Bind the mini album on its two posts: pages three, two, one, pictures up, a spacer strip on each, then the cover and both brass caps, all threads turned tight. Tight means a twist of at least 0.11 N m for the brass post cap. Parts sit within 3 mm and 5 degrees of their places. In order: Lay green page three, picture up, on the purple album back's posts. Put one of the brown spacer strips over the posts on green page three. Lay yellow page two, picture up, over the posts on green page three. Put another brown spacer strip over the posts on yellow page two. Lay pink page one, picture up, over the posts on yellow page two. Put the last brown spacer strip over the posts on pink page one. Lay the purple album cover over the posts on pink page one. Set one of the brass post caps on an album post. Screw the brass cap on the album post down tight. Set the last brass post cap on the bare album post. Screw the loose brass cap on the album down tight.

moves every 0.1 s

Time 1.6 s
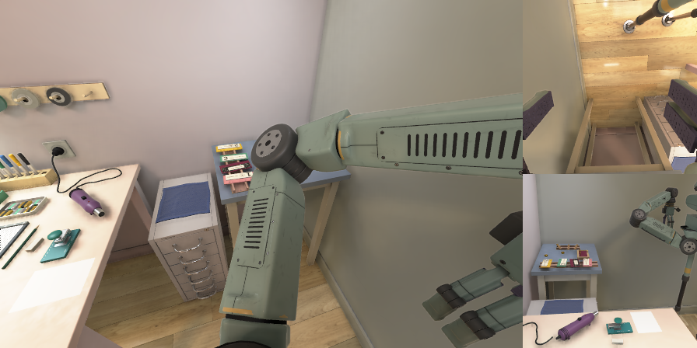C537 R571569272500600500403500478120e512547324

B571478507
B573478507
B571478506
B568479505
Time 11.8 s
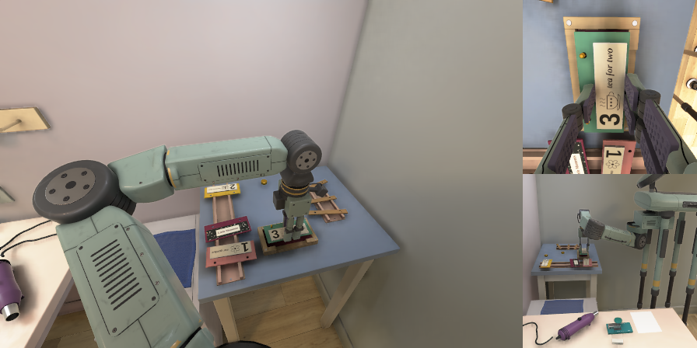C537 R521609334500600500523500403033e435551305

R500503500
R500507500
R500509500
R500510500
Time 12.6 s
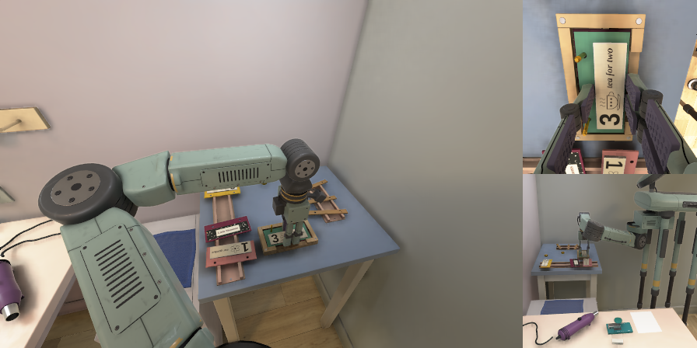C537 R521614334500600500523500403040e435553305

hold
R500498500
R500490500
R502482501500500500485
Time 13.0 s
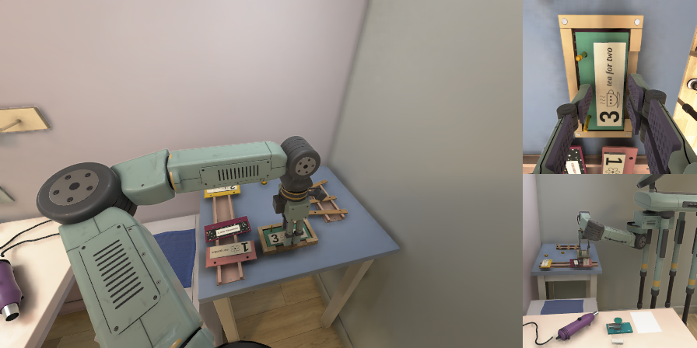C537 R521611334500600500523500403040e435553305

R511476507500501500500
R523476514500503500500
R537484523500505500500
R545495527500506501500
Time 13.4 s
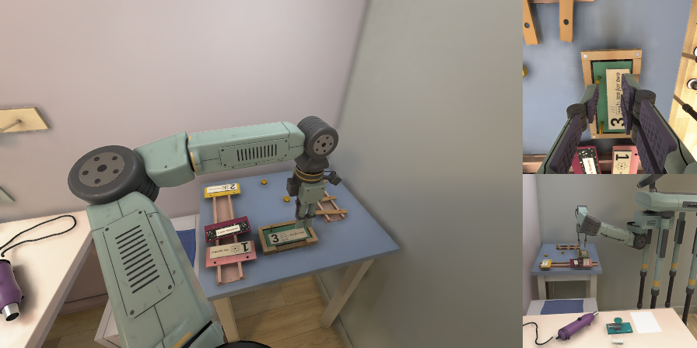C537 R532603341500600500518499402026e443549311

R549501530500507500500
R549502529501507500500
R547502528501506500500
R545501527501506500500
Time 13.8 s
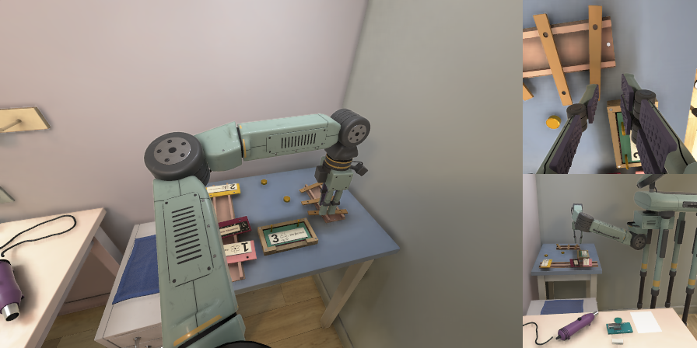C537 R549604351499600499510499401026e464549323

R534501521501505499500
R523501514501503499500
R511501507
R504500503
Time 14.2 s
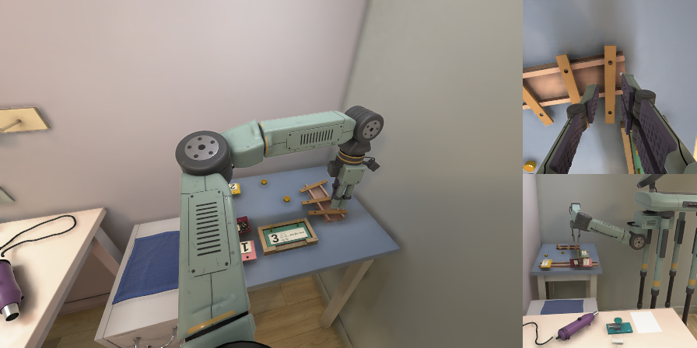C537 R560604358500600500506500400026e475550328

hold
R500500500
R499501500
R496506499
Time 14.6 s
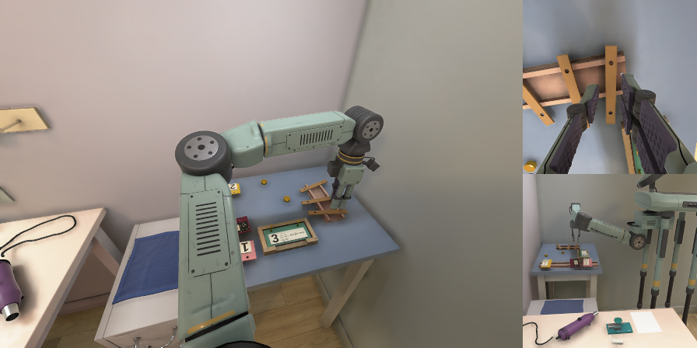C537 R560604358500600500506500400026e475550328

R493511499
R491516499
R491517499
R494515499
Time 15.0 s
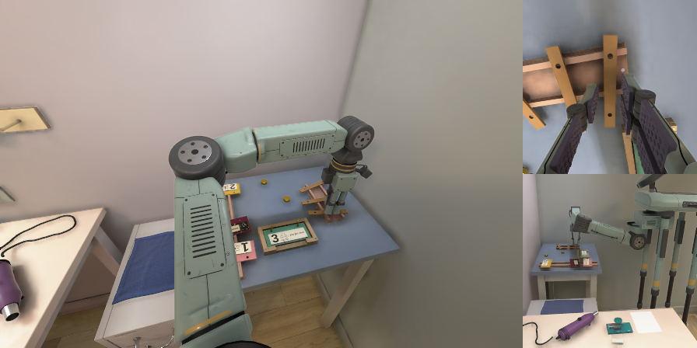C537 R556611357500600500506500400026e471553327

R497511500
R499509500
R499508500
R500505500
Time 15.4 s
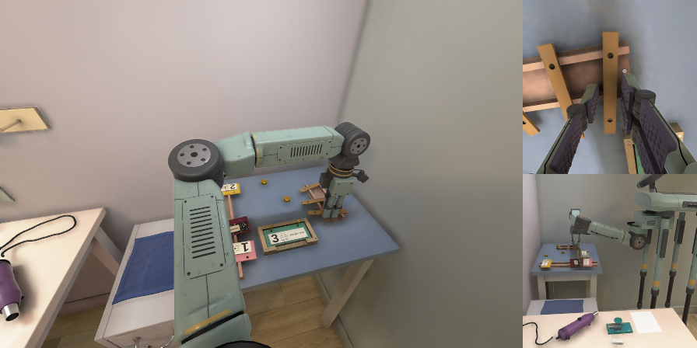C537 R556614357500600500506500400026e470554328

hold
hold
R500500500500500500482
hold
hold
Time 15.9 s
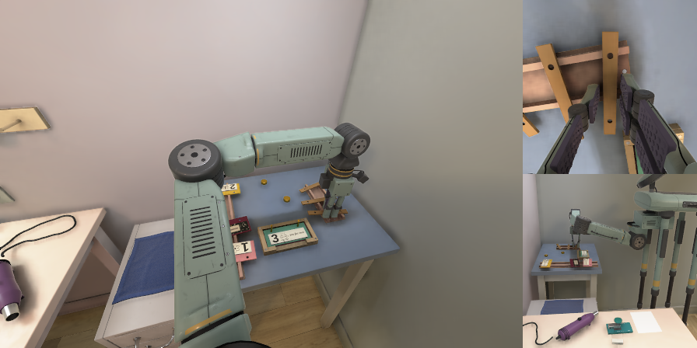C537 R556614357500600500506500400021e470555328

hold
hold
hold
hold
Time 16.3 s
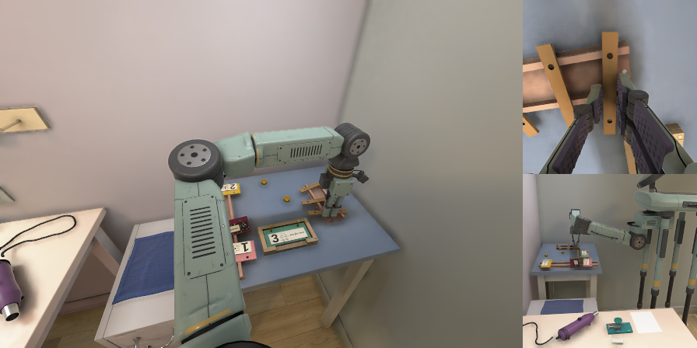C537 R556614357500600500506500400016e470555328

hold
R500496500
R500488500
R495478498500499500500
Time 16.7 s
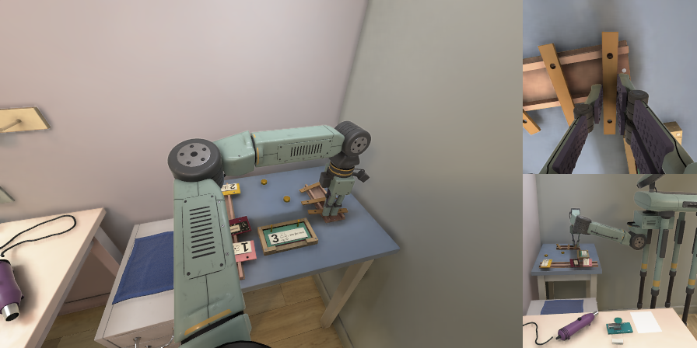C537 R556612357500600500506500400015e470554327

R486471494500498500500
R474473488500497500500
R462484483499495500500
R453493480499493500500
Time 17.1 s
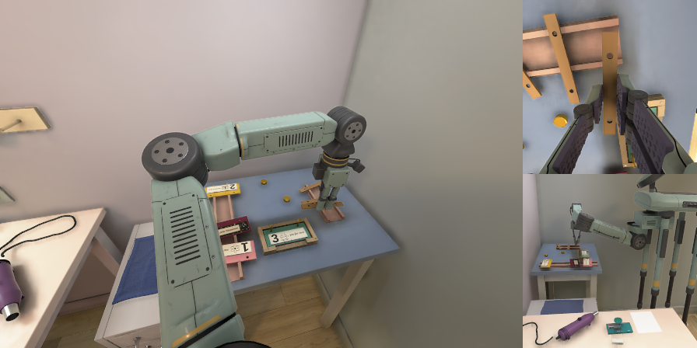C537 R548603354500600501509501400015e461548322

R451497479499493500500
R453498479499494501500
R456499480499494501500
R464501484499495500500
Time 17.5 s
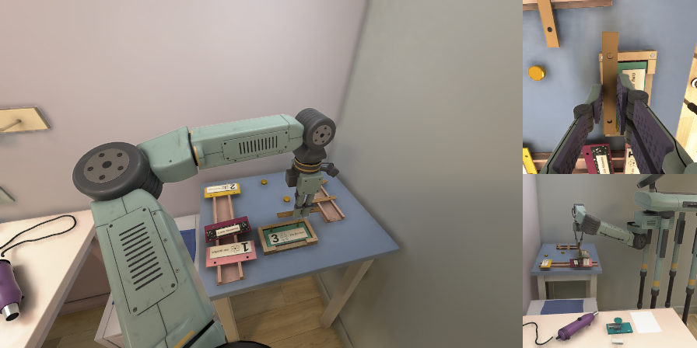C537 R529601345500600500518500402015e443548310

R474504489500496500500
R485508494
R494510497
R498509499
